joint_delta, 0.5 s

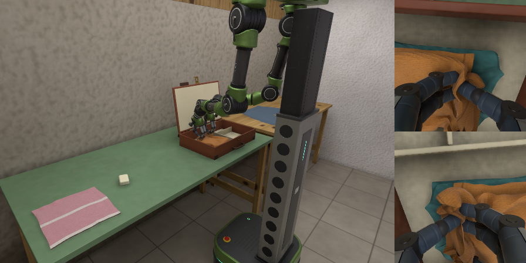R joints -24 3 79 -11 -51 -150, 483 -44 75, -13 8 -99, -99 -1 13, 0, tips 0 -7 141, 12 7 144, -12 6 143. L joints -21 1 81 -9 -50 -154, 473 64 72, -13 -9 -99, 99 -2 -13, 0, tips 0 6 141, 12 -10 145, -12 -9 145. Torso joints 820. Base. Camera -514 1168 665, 63 -69 -35, -73 -68 2

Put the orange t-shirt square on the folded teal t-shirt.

R504516457502522500500t500521487i500483492m500484492 L503516461502518499500t500480488i500520491m500519490 B500500500
